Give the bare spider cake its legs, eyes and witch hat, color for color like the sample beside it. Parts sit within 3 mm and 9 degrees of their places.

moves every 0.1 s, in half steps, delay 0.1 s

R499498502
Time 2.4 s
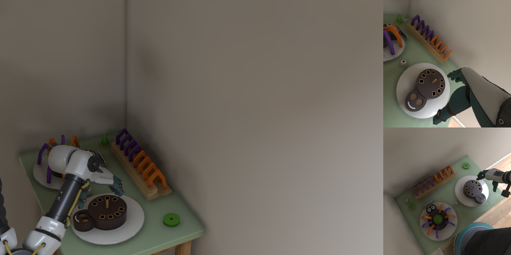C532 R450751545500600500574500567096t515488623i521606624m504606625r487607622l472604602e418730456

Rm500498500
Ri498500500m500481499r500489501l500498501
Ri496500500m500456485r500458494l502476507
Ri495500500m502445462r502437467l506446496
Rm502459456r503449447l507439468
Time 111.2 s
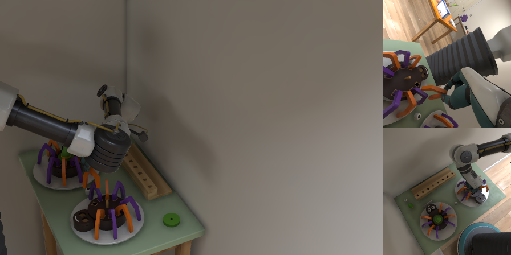C532 R439745570465593512452494412000t516536624i517556625m507546563r490543556l478542551e462682513

R491542471504474506500
R495528490
R496514499
hold
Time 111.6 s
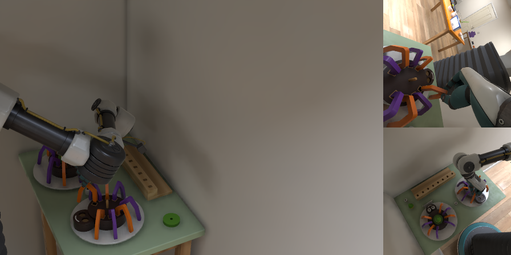C532 R438753564460591509467495406000t516536624i517556625m507546563r490543556l478542551e459688509

R497498501
hold
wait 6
R496500501499502502500
R493504502499502504500
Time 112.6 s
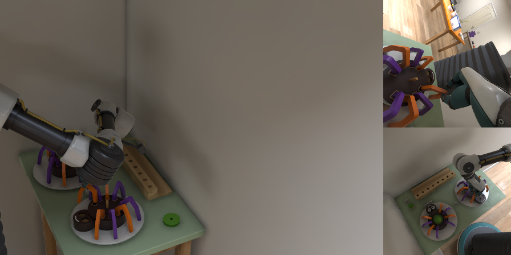C532 R438753564460591509467495406000t516536624i517556625m507546563r490543556l478542551e458690509

R493508502
R496512501
R498516499
R500520500
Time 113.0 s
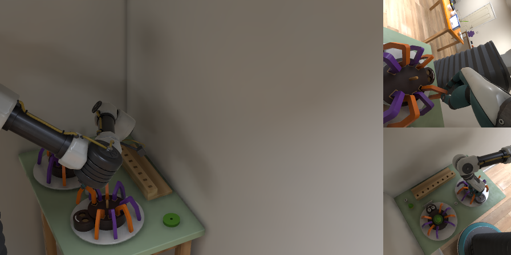C532 R437755565458590509467494406000t516536624i517556625m507546563r490543556l478542551e457692509

R498520499
R498516499
R498508499
hold
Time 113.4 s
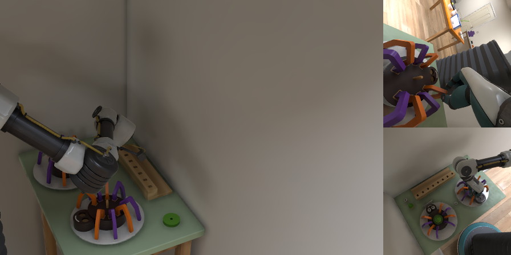C532 R437760564458590509466494406000t516536624i517556625m507546563r490543556l478542551e454697510

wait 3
Rt501506498i500495498
Rt499500500i500499500
R499496502t500498500i500502500
R499492502t500496500i500504500
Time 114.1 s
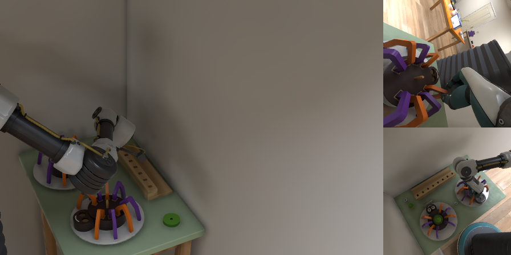C532 R437760564458591509467494406001t515536624i516557625m507546563r490543556l478542551e453697510

R497478503501506498500
R494460506500514494500i500503500m500500501
R488452515499536485500i499502500m500501503r500499502l500500503
R481452523496556475500t500499500m500498507r500498506l500499504
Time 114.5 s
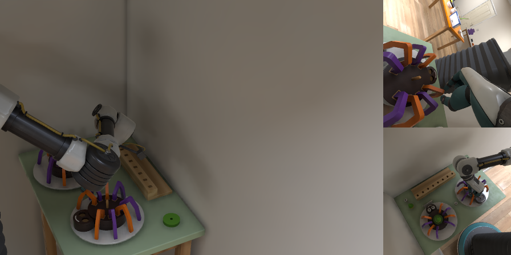C532 R437755566462592512460495408006t515532624i516561625m507546563r490543556l478542551e459688509

R476458530494568470500i499501500m500498508r500499504l501498506
R475466534491570471500r500497504l500499503
R478478530491560478500m499501503r500498504l500500502
R483488524493544485500m499500502l500500502
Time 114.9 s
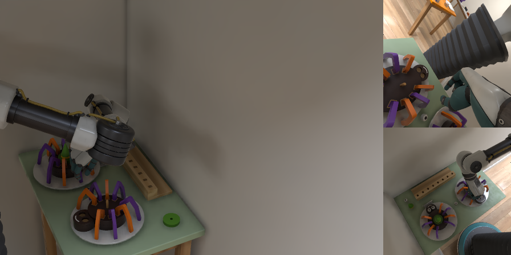C532 R434749571485597518428502430007t515531624i515562625m507543571r490541561l478540557e466671509

R490494516495526492500m500500502
R495498509497514497500r500501501
Rm500500502r500501501
Rm500500501r500501501l501499501
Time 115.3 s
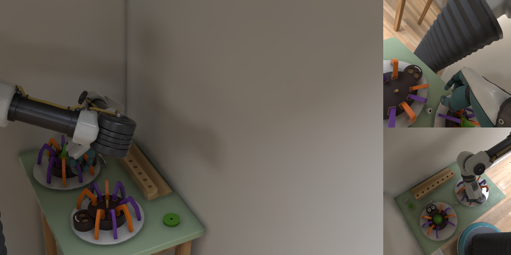C532 R433748574496599516415505448007t515531624i515563625m506544573r490540565l478540558e466670510

hold
Rr500500501
hold
B503502497
B513509487
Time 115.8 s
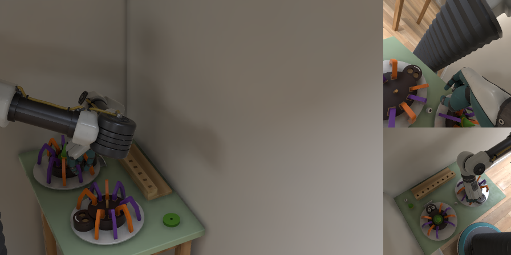C532 R433748574496599516414505448007t515531624i515563625m506544574r490540566l479539559e466669510

B525517474
B534522465
B536523463
B531521468
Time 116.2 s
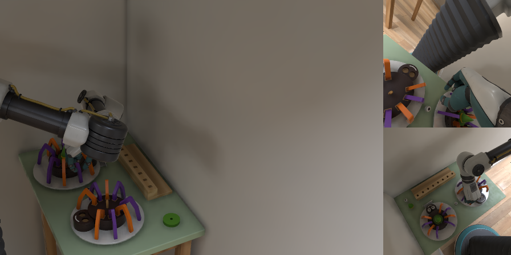C532 R431747577497599517411505455007t515531624i515563625m506544574r490540566l479539559e460671510

B519513480
hold
hold
hold
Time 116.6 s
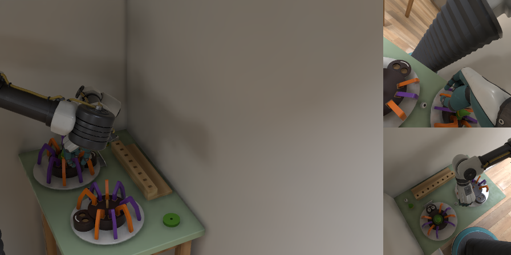C532 R429748582498599516409505460007t515531624i515563625m506544574r490540566l479539559e454669512

hold
hold
hold
hold
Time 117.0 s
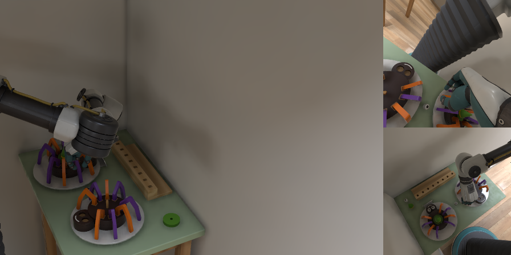C532 R430748579498599517409505460007t515531624i515563625m506544574r490540566l479539559e455669512

hold
hold
hold
hold
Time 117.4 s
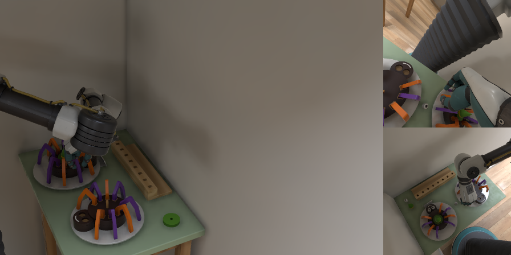C532 R430748580498599517409505460007t515531624i515563625m506544574r490540566l479539559e455669512

R499488515498510499500t500490500i500510500
R502480530494524498500t500488500i500512500
R506482555488546498500
R510490574484564498500
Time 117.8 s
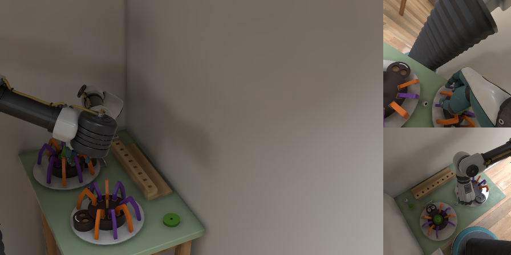C532 R430746583500599514405505469021t515522624i515572625m506544574r490540566l479539559e454671512

R512498591481578500500
R515502601480584501500
R516508604479588505500
R518512604480588508500
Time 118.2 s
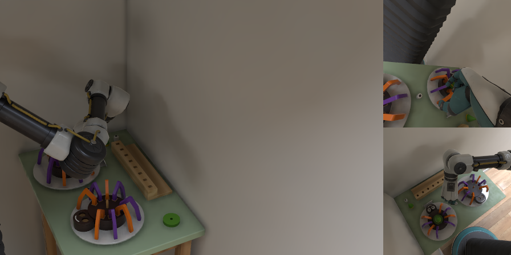C532 R434746603502600498404503529025t515519624i515574625m506544574r490540566l479539559e442697523

R518516602481588510500
R519518600485590512500
R522520597487590512500
R522522597490590516500
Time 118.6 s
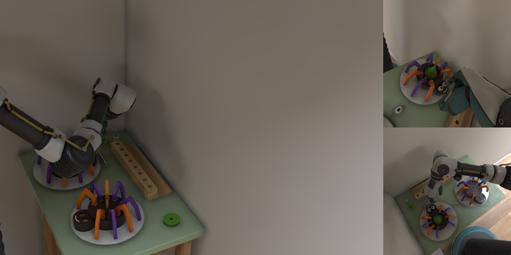C532 R437749621491599488432502573025t515519624i515574625m506544574r490540566l479539559e435706534

R522524597494588517500
R523526595496588518500
R524530594498590518500
R522532591501590520500
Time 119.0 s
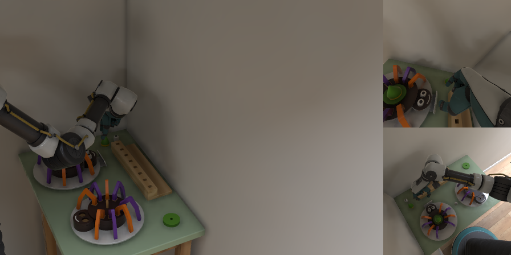C532 R440755640471596494485502599025t515519624i515574625m506544574r490540566l479539559e426711546

R520538590507590517500
R521542588509590516500
R519548583510586514500
R515552576510576512500
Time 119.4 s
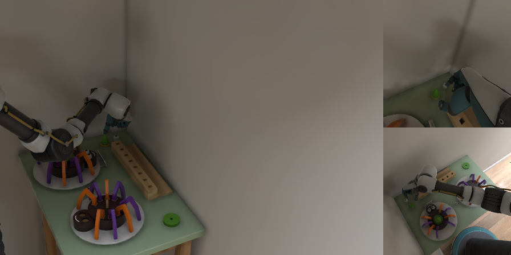C532 R444763660461590517544502590025t515519624i515575625m506544574r490540566l479539559e415714557

R511552557510558508500
R507544534508538503500
R505530515504520499500
R501518503
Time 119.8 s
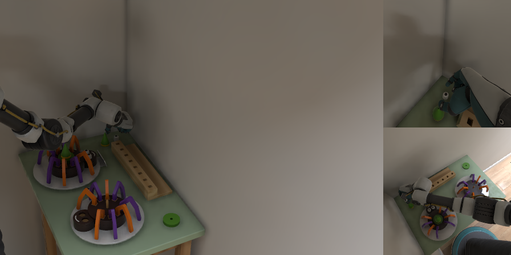C532 R446772671465587535572502569025t515519624i515575625m506544574r490540566l479539559e406712568

R501506496501504498500
R499500496501502498500
hold
hold
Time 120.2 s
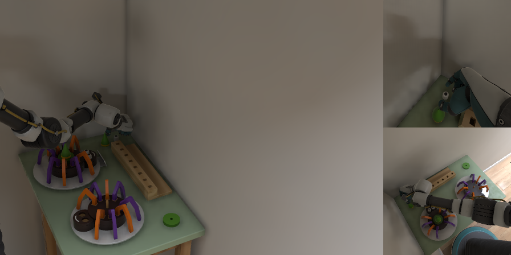C532 R446774671466586537574501567025t515519624i515575625m506544574r490540566l479539559e404712570

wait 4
R498494495
hold
R499496497
hold
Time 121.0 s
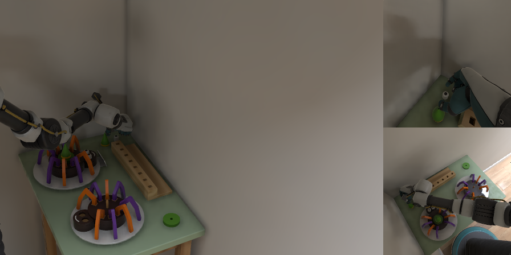C532 R446774671466587537574500567025t515519624i515575625m506544574r490540566l479539559e404712569

hold
R504504501t500505500i500495500
R508512503
R508520501i500495500
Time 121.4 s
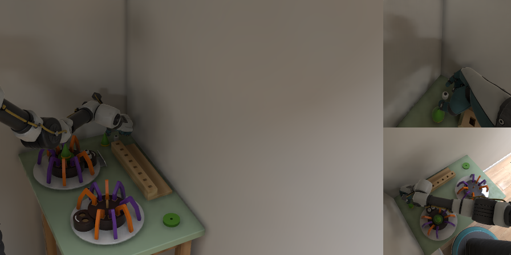C532 R447775671466587537574501567023t515520624i515574625m506544574r490540566l479539559e405712570

R504522499t500503500i500496500
R499518497t500499500i500499499m500500499r500500499
R496510499t500502500i500499500m499500500r500501500
Rt500499500i500499500
